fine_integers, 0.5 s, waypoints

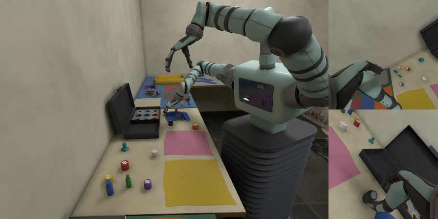R 367 -411 74, 0 0 -100, 97 -23 0, 44, tips 13 11 104, 18 67 105, 4 68 105. L 496 -39 448, 0 0 -100, -100 0 0, 81, tips 13 10 103, 18 -89 104, 3 -90 105. Base. Camera 807 548 548, -35 -86 -38, -92 39 -4
36682,-41051,7404,24633,19438,-2,4382,1287,1099,10429,1774,6698,10514,350,6784,10535,49621,-3863,44827,22210,-22213,-47,8060,1267,1029,10332,1784,-8902,10426,343,-8952,10525,0,0,0

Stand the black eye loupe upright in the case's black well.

36948,-40777,3927,24680,19474,111,4186,1287,1199,10429,1774,6598,10515,350,6684,10535,49638,-3881,44818,22208,-22212,-30,8060,1268,1029,10332,1784,-8902,10426,343,-8952,10525,-1,0,0
